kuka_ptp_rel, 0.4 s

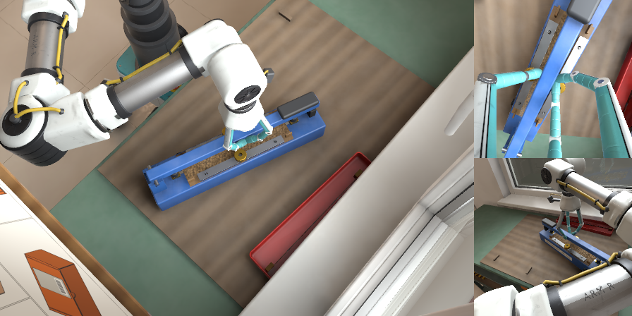R joints 100 59 -77 118 100 -101 94, 541 -256 123, -4 4 -100, 83 -56 -5, 15, tips 0 -26 199, 7 5 198, -1 6 198. Torso joints 241. Base. Camera 818 -594 1136, -24 27 -93, 82 57 -5

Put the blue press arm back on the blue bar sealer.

PTP_REL {A1 -0.67, A2 0.10, A3 -0.28, A4 0.28, A5 -0.68, A6 0.60, A7 0.00}
GRIP(21.0)
